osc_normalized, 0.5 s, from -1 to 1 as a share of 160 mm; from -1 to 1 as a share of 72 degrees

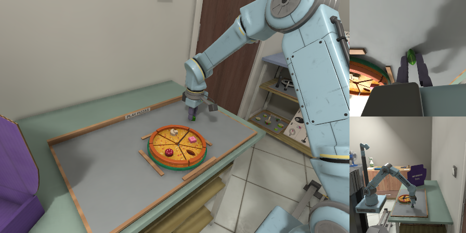R 572 -143 832, 0 0 -100, 22 -97 0, 16. Base. Camera 160 342 1240, 60 -58 -55, -65 -75 8

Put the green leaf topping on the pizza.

[-0.021, 0.027, 0.162, 0.000, 0.000, 0.000, 0.68, 0.000, 0.000, 0.000]
